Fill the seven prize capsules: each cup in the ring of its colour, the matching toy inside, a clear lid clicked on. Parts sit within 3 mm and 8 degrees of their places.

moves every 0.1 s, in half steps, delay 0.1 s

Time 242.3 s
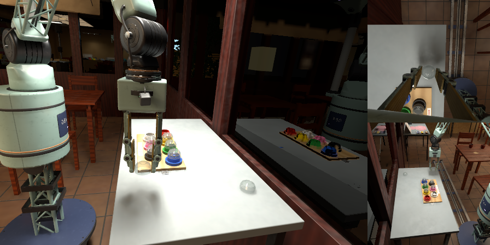C518 R475575386500600498400500492048e425388421

R489492614
R489494614
R489494614
R489496612
R489498614
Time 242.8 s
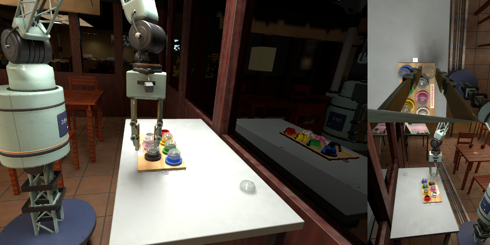C518 R472573416500600498400500492048e427381439

R491500614
R491500614
R489504614
R489506614
R489508612
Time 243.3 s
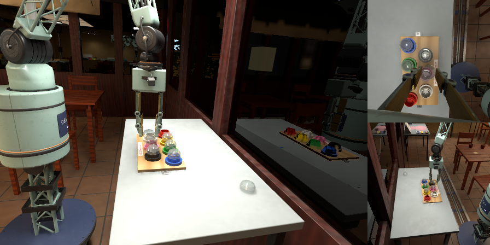C518 R470573443500600498400500492048e429378455

R491510610
R492514595
R494518574
R497526545
R498532521
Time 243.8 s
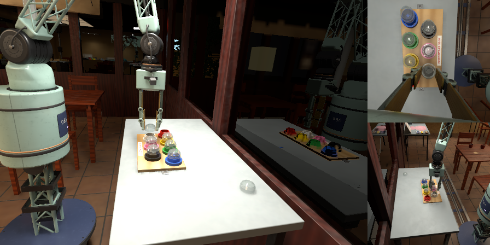C518 R467576467500600498400500492048e433378472

R501524504
hold
hold
hold
R498506500
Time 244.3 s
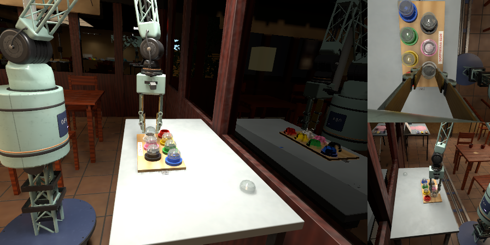C518 R467580468500600500400500492048e437381473

R496512501502500498500
R498518500
R500516500
R502510500
hold
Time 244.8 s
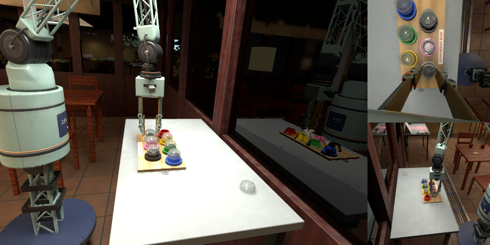C518 R467583469500600501400500492048e439384472

hold
hold
R500514500
R500524502
R500524502
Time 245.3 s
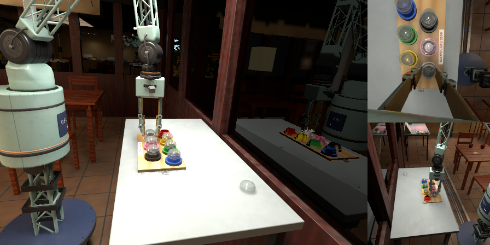C518 R467583469501600501400501492048e440384472

hold
hold
R500516500500500500500
hold
hold
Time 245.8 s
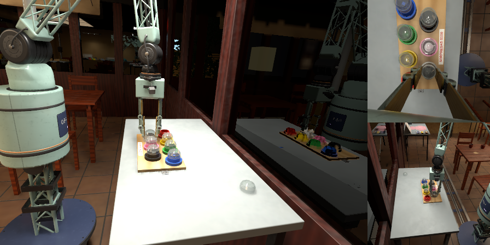C518 R467584469500600500400500492048e440385472

R500508500
R500502500500500500520
R500500500
hold
hold
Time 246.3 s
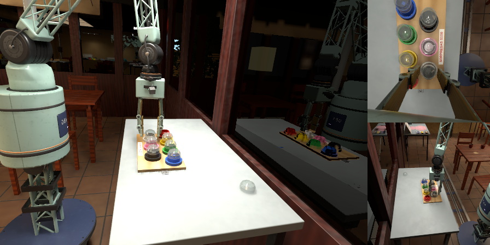C518 R467584469500600500400500492068e440385472

hold
hold
R500476500
R502456500
R507448493
R519462484
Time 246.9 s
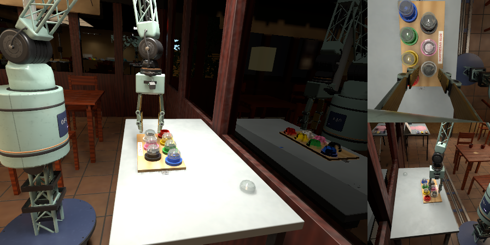C518 R468577468501600500400501492068e434379472

R540476466
R557488448
R575496435
R582496429
R585496424
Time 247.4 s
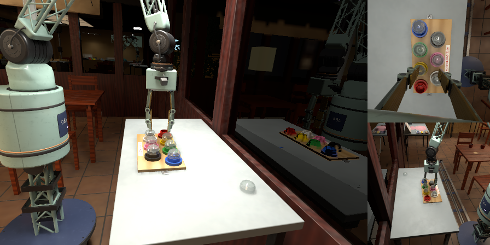C518 R481573456499600501400499492068e434380466

R589500422
R587502424
R587502424
R585502424
R587504424
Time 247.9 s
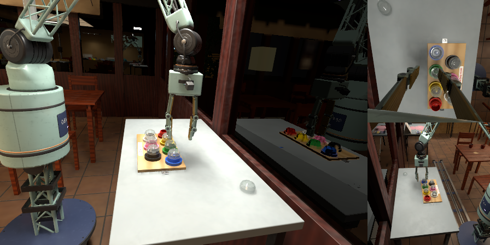C518 R504573436498600502400499492068e441389454

R587506424
R587506424
R589506424
R589508424
R587510422
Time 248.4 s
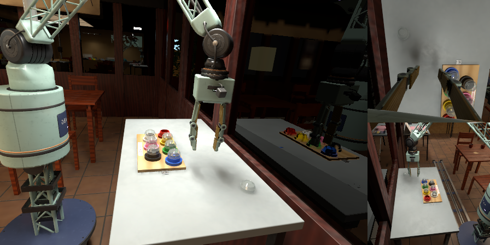C518 R527574416498600502400498492068e450403443

R587512424
R587514424
R588518426495500495500
R580524431
R568526442
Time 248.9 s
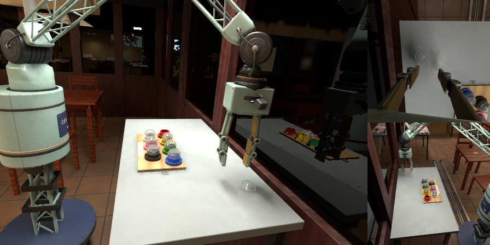C518 R550577396498600501400498492068e460423432

R549532458
R528534476
R513522491
hold
hold
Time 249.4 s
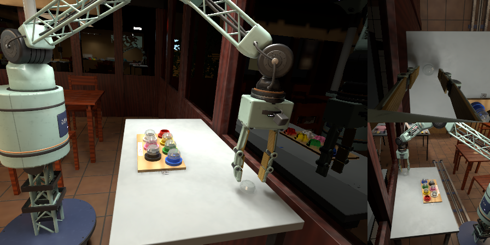C518 R559583387499600501400499492068e466439427

R500500502
hold
hold
R500522502
R500544502
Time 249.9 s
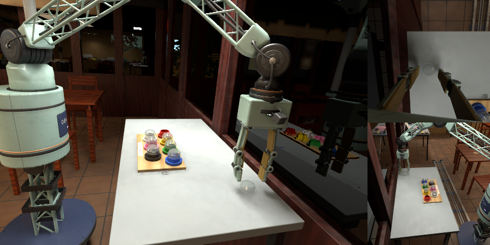C518 R559583388500600500400500492068e466437428

R500550502
R500536500
R500518500
hold
hold
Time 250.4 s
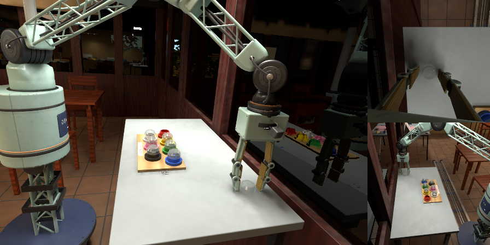C518 R559593388500600500400500492068e468443427

R500498500502500500473
hold
R500500498500500500500
hold
hold
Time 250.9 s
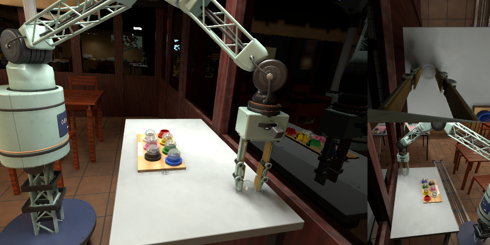C518 R559593388500600500400500492048e468443427

hold
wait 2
R498478502500500500490
R495458507
R482444522
R467450541
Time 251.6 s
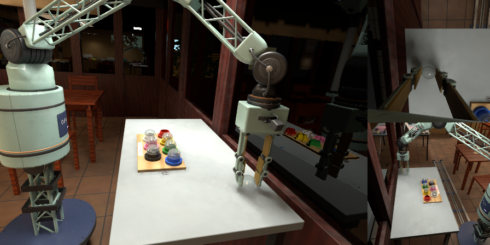C518 R558587389501600500400501492048e467440427

R451454560
R439458575
R434470582
R433478584
R433482584
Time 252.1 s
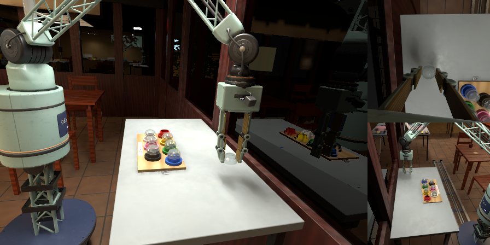C518 R544576407502600499400502492048e458417437

R433484586
R431488587
R431492587
R431494587
R431494587
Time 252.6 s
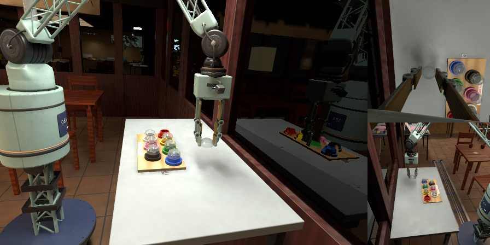C518 R524573432502600499400502492048e449398453

R431496587503500504500
R431498587
R431502585
R431502587
R431504587
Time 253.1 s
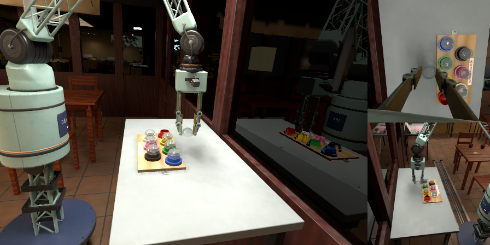C518 R508572452502600499400502492048e444389464

R433506586
R433510584
R435514584
R439518577
R447522565
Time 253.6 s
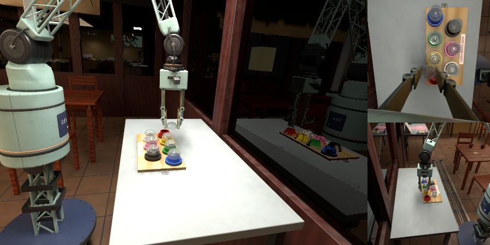C518 R490575475502600499400502492048e439383478

R466528543
R482528524
R494520509
hold
hold
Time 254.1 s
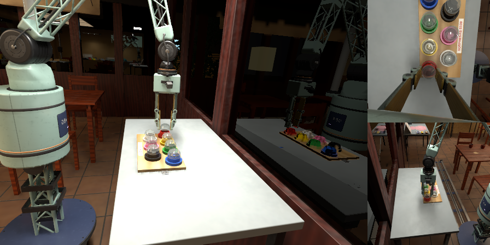C518 R483580483500600500400500492048e441385484

R500506498
R497512496
R499516496
R500516498
R500510500
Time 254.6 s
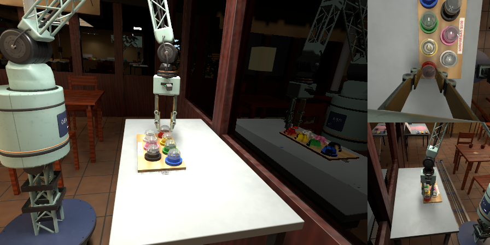C518 R483583483500600500400500492048e443386484

hold
hold
hold
R500512502
R500522500
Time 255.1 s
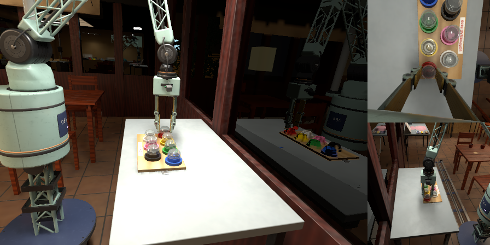C518 R483583483500600500400500492048e444387484

R500522500
hold
R500518500
hold
R500516500
R500508500
R500500500500500500520
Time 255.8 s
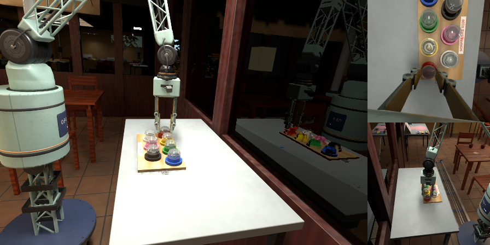C518 R483584483500600500400500492048e445388484

R500498500
hold
hold
hold
hold
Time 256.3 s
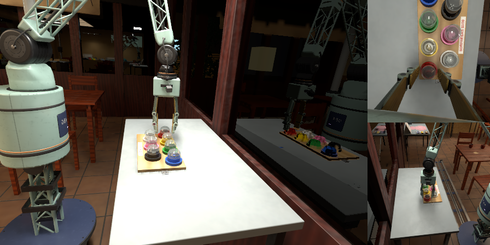C518 R483584483500600500400500492068e444388483

R500482500
R500460500
R498436500
R496422501500500502500
R488410500
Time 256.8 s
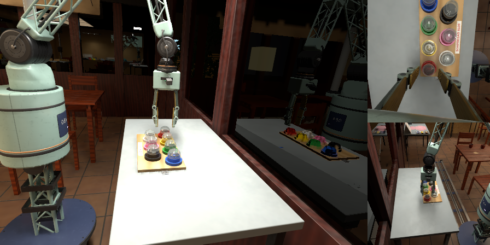C518 R483572483500600500400501492068e435379484

R480404500
R471412499
R469426500
R472444501
R478462500
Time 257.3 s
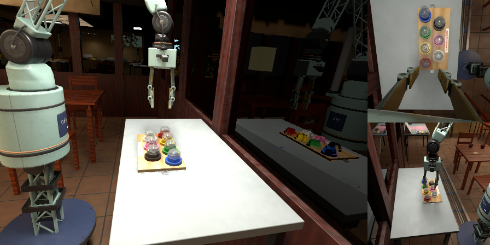C518 R476550483501600500400501492068e415364484

R488482500
R496496499
hold
R500500500
hold
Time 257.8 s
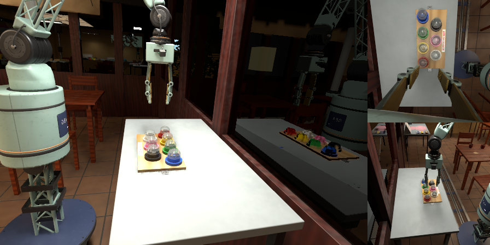C518 R474548483500600500400500492068e413363484

hold
hold
hold
hold
hold
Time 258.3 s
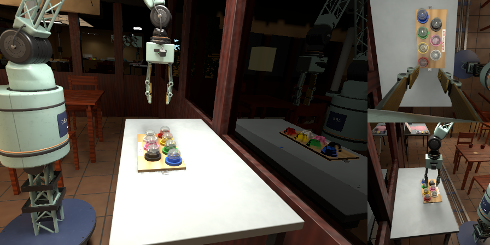C518 R474548483500600500400500492068e413363484

hold
hold
hold
hold
hold
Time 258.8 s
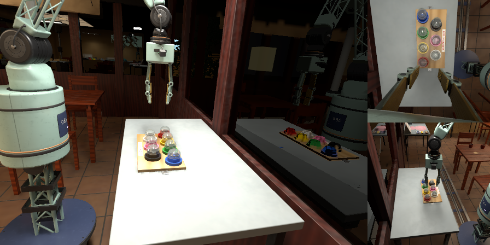C518 R474548483500600500400500492068e413363484

done
